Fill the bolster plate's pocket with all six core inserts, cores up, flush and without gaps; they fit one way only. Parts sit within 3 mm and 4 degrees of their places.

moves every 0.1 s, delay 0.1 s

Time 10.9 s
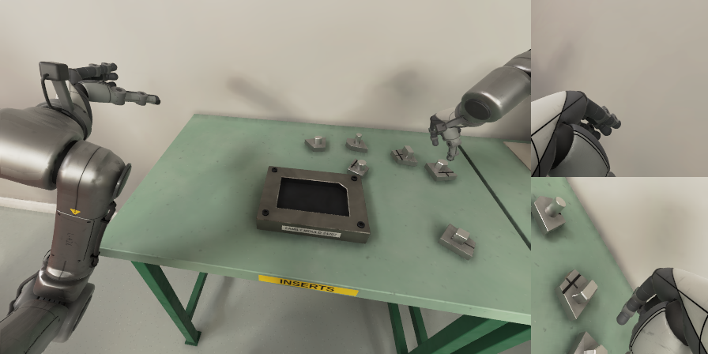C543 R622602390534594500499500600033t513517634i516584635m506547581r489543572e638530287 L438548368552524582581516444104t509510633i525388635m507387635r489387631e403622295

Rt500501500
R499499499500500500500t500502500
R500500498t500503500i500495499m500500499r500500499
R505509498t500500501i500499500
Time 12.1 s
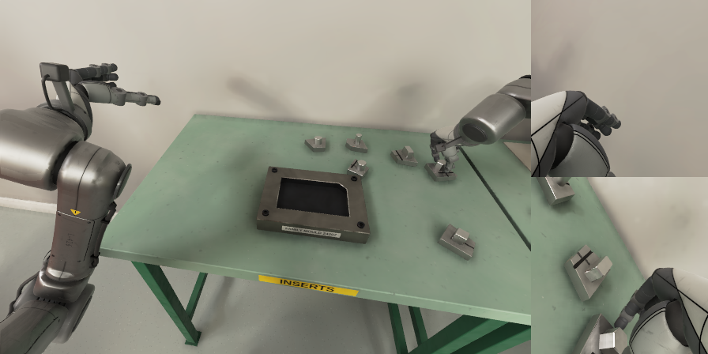C543 R628615389535594500499500600017t515527634i517573635m507547580r489543571e639534288 L438549368552523582581516444104t509510633i525388635m507387635r489387631e404623295

Rt501504500i500496500
Ri500495500
Rt500504500i500495500
Rt500501500i500499500
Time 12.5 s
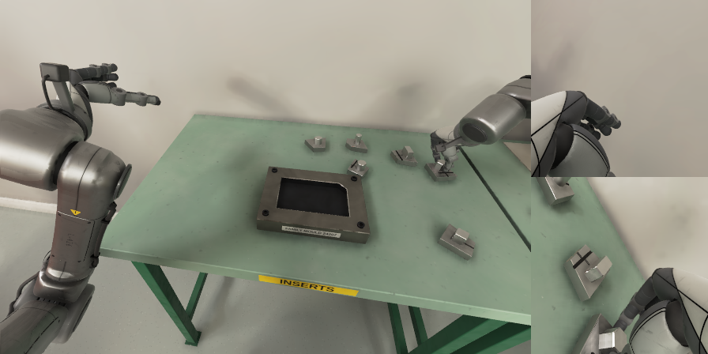C542 R628615389535594500499500600012t515530634i516569636m507547580r489543571e639535288 L438549368552523582581516444104t509510633i525388635m507387635r489387631e404623295

Rt501516496i502485495m500500498r500501499
Rt503530489i505472488m500500496r500500497
Rt504538483i507464482r500500497
Rt504537484m500500497r500500497
Rt504537483i507464482m500500497r500500497
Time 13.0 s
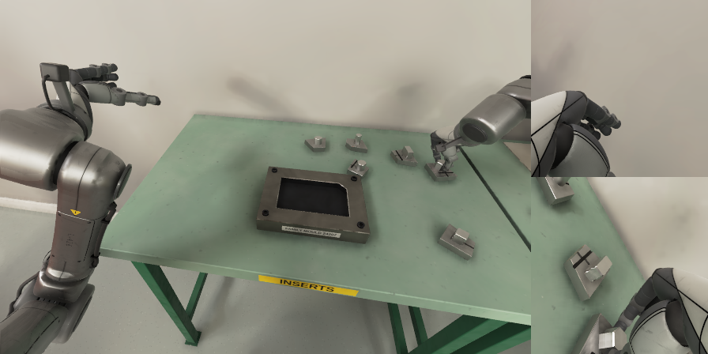C542 R628615389535594500499500600009t516532634i517567635m507547577r489543568e639535288 L438549368552523582581516444104t509510633i525388635m507387635r489387631e403623295

Rt504537483m500500497r500500497
Rt504537483m500500497r500500497
Rt504537484m500500497r500501497
R498498500t504537484m500500497r500501497
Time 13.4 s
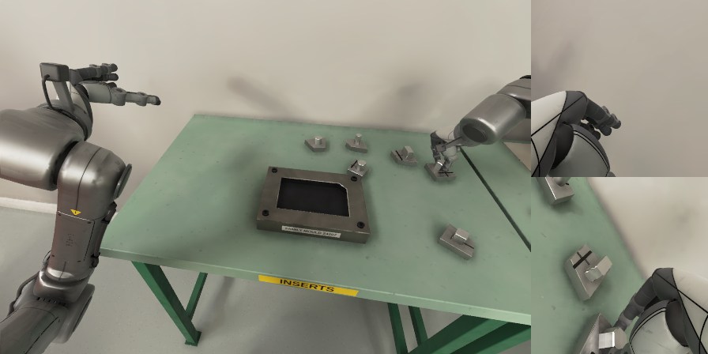C542 R628615389535594500499500600009t516533634i517567635m507547573r489544564e639535288 L438549368552523582581516444104t509510633i525388635m507387635r489387631e404623295

Rt504537483m500500497
Rt504537483m500500497r500501498
Rt504537483m500501497
Rt504537483r500501499
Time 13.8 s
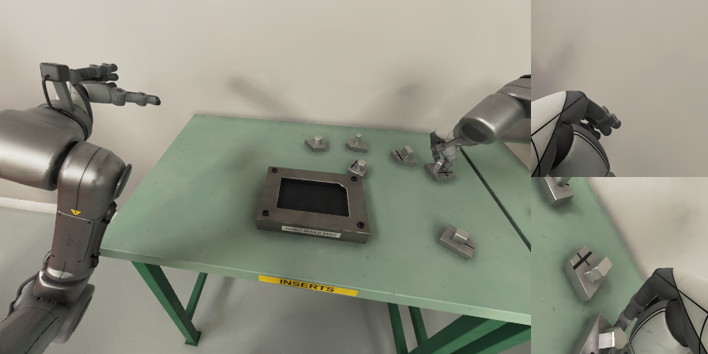C542 R628615390535594500499500600009t516533634i517567635m507548569r489545561e639535288 L438549368552524582581516444104t509510633i525388635m507387635r489387631e404623295

R496491498500504500500t504537483r500501499
R492478496500509500500t504537483
R484470493500516500500t504537484
R475469489500525500500t504537484
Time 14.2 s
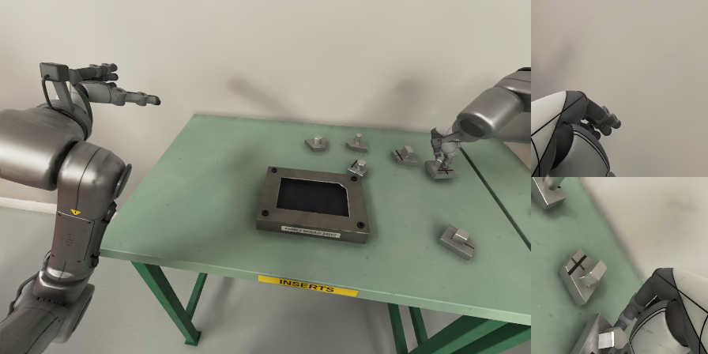C543 R626611388534594497508500600009t516533634i517568635m507548568r489546560e638533288 L438549367551524582581516444104t509510633i525388635m507387635r489387631e403623294

R469478486500532500500t504537484
R468485486500535499500t504537483
R470491487499535499500t504537483
R469493487499534499500t504537483
